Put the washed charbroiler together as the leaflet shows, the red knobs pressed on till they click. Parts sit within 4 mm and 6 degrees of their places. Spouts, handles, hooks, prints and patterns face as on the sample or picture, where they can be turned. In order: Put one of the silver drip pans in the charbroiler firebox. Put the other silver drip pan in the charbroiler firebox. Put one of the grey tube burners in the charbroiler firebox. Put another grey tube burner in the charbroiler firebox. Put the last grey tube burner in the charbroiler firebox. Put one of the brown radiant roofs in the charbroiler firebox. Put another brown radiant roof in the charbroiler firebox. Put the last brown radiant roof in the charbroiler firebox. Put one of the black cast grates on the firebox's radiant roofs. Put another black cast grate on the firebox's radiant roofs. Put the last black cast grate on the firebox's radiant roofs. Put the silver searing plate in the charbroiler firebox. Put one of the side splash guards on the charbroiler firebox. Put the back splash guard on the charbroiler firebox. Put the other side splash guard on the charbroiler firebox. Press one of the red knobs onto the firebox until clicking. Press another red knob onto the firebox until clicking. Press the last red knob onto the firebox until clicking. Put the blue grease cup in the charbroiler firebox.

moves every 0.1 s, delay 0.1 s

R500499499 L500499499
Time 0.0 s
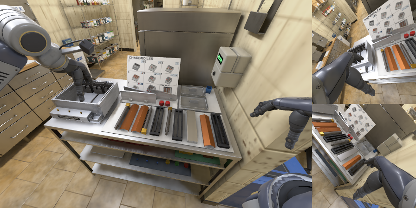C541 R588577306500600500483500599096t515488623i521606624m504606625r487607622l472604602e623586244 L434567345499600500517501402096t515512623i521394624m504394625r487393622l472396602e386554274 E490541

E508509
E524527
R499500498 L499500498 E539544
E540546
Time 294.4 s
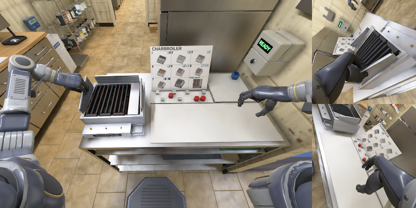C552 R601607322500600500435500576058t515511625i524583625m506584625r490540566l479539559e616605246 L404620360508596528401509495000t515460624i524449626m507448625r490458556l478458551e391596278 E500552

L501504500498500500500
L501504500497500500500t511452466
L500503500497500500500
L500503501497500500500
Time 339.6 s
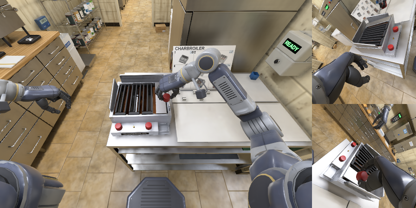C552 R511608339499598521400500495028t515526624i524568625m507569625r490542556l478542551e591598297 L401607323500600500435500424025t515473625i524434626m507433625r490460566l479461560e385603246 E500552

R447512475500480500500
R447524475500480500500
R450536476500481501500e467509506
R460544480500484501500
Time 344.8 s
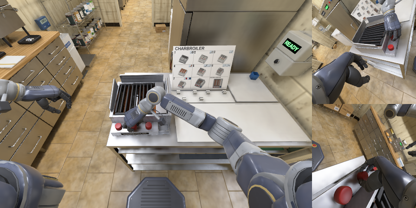C552 R472646322487598517415498447022t514528623i527563624m503569625r490543556l478541551e567611298 L401607324500600500435500424025t515473625i524434626m507433625r490460566l479461560e385603246 E500552

R499500501500499499500
R499498501
hold
hold
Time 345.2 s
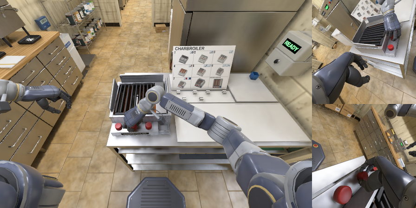C552 R472645322488598517416499446022t514528623i527563624m503569625r490543556l478541551e567611299 L401607323500600500435500424025t515473625i524434626m507433625r490460566l479461560e385603246 E500552

hold
R501499499500500500500
hold
hold
hold
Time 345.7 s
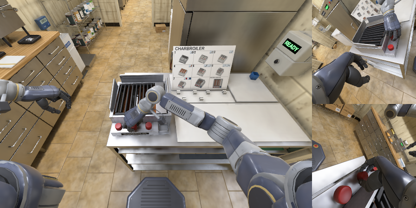C552 R473646321488598516416499446022t514528623i527563624m503569625r490543556l478541551e567611299 L401607323500600500435500424025t515473625i524434626m507433625r490460566l479461560e385603246 E500552

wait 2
R501499499
hold
Rt506542480i494482493m502477490
R500499500t501514496i498495498m501493498
R500498500501501500500t500499500i500501500m500501500
R500498501t500498500i501502500m500502500
Rt500497500i500502500m500503500
R500499500t500496500i500503500m500504500
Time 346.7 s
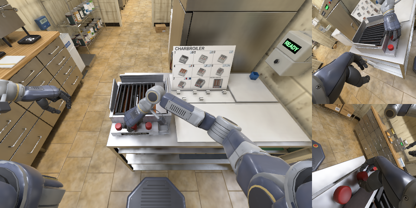C552 R472645322488598517415499447028t514526624i528565624m502571626r490543556l478541551e567611299 L401607323500600500435500424025t515473625i524434626m507433625r490460566l479461560e385603246 E500552

Rt500491500i498509500m502507500r500500503l500500503
Rt501493501i498511501m503504500r500499504l500499503
Rt501497501i497506501m503500500r500496505l501498506
Rr500498505
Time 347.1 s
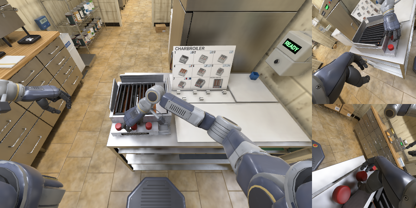C552 R472645322488598517415499447043t514518624i526574625m504577626r490543559l478541553e567610299 L401607323500600500435500424025t515473625i524434626m507433625r490460566l479461560e385603246 E500552

Rt500501500r500500504l500500503
Ri499499500r500501503l500500502
Rr500500502
hold
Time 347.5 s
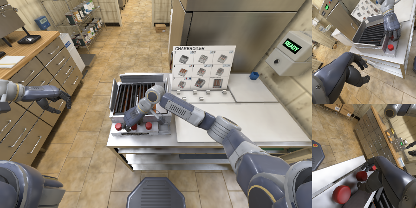C552 R472645322488598517415499447042t515518625i524576625m506575625r490541564l478540558e567611299 L401607323500600500435500424025t515473625i524434626m507433625r490460566l479461560e385603246 E500552

Rr500499501l501500501
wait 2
R501496499
R501491499
R502480499
R505467500501502501500
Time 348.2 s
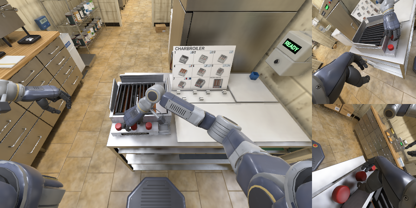C552 R472643322488598517415499447042t515518624i524575625m506575625r490540566l479539560e567610299 L401607323500600500435500424025t515473625i524434626m507433625r490460566l479461560e385603246 E500552

R514455503501507502500
R525449505501512504500e521488503
R538453509501519505500
R548462512502524506500
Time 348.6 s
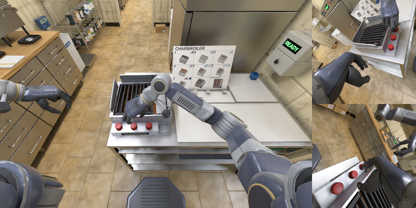C552 R478625324487597520410497456042t515518624i524575625m506575625r490540566l479539560e572606301 L401607323500600500435500424025t515473625i524434626m507433625r490460566l479461560e386603246 E500552

R554477513503527507500
R555489514504528507500
R554496514505528506500e528522457
R553500514506528505500e520522455
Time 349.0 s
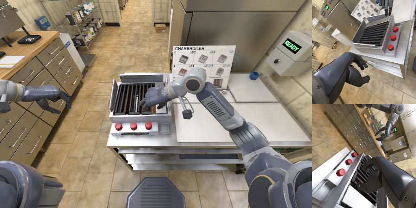C552 R500614330487595530401488494042t515518624i524575625m506575625r490540566l479539560e587611289 L401607323500600500435500424025t515473625i524434626m507433625r490460566l479461560e385603246 E500552

R553501514506528504500e511523454
R554500514506528504500e503522455
R554501514507528503500e496521458
R553501515508528502500e490520463
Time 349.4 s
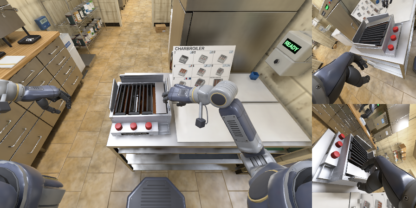C552 R524614337495591542408479534042t515518624i524575625m506575625r490540566l479539560e593621268 L401607323500600500435500424025t515473625i524434626m507433625r490460566l479461560e385603246 E500552

R552501515508529501500e485517469
R552501515508529500500
R552502515508528499500
R552504516508528498500
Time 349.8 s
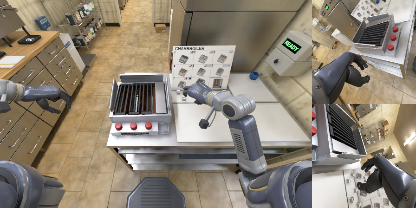C552 R548614345513585551432471567042t515518624i524575625m506575625r490540566l479539560e587630253 L401607323500600500435500424025t515473625i524434626m507433625r490460566l479461560e385603246 E500552

R552511516507529497500
R552521517507529497500
R552533517507528496500
R552544517507528495500
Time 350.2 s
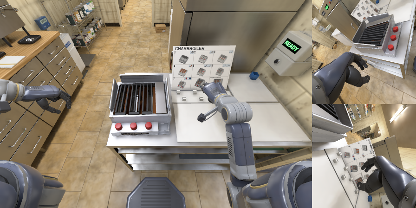C552 R572619352538579549465464586042t515518624i524575625m506575625r490540566l479539560e574635246 L401607323500600500435500424025t515473625i524434626m507433625r490460566l479461560e385603246 E500552

R551550518506528494500
R549551518505527493500
R542544516504523494500e513497514
R533534513504518495500e518495518
